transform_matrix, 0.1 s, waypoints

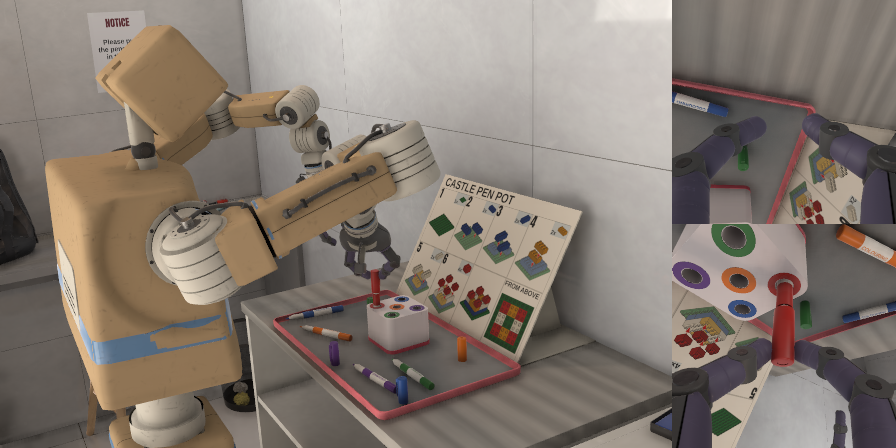R 436 27 947, 37 44 -82, -77 64 0, 11, tips 0 -15 145, 0 13 146. L 481 270 956, 22 0 -98, 92 32 20, 25, tips 0 21 146, 0 -20 146. Base. Camera -197 -1173 1439, 41 87 -27, 89 -44 -7
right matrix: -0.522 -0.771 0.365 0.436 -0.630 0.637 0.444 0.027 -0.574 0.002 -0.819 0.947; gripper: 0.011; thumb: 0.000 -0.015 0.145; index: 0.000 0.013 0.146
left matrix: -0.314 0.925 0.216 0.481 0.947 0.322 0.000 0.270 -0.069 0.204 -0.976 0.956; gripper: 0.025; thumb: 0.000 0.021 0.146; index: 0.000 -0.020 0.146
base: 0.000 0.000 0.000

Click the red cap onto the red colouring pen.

right matrix: -0.522 -0.771 0.365 0.436 -0.631 0.636 0.444 0.027 -0.574 0.001 -0.819 0.947; gripper: 0.000; index: 0.000 0.012 0.146
left matrix: -0.308 0.927 0.213 0.481 0.948 0.317 -0.007 0.270 -0.074 0.200 -0.977 0.956; gripper: 0.024; index: 0.000 -0.020 0.147
